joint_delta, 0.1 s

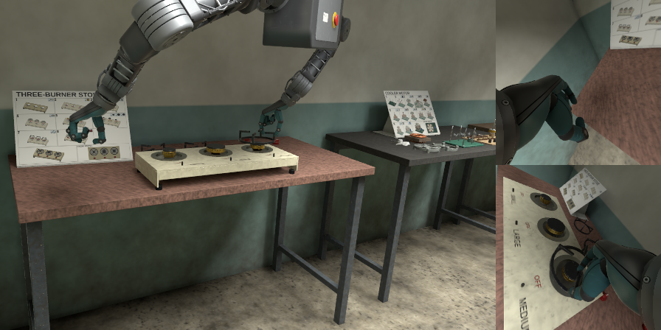R joints -28 83 -54 138 -37 -51 100, 180 -273 152, 0 0 -100, 98 18 0, 24, tips 13 20 124, 14 74 125, 6 45 62, -11 43 55. L joints 28 70 -62 106 21 -53 82, 486 399 177, 0 -1 -100, -92 -39 0, 18, tips 17 -24 106, 17 -71 107, 6 -43 74, -10 -40 66. Torso joints 587. Base. Camera -439 1311 490, 39 -88 -27, -90 -42 6

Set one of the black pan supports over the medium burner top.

R495489497489476498512485t503528491i505471491m500500500r500500500 L500500500500500500500501t500500500i500500500m500500499r500500500 B500500500
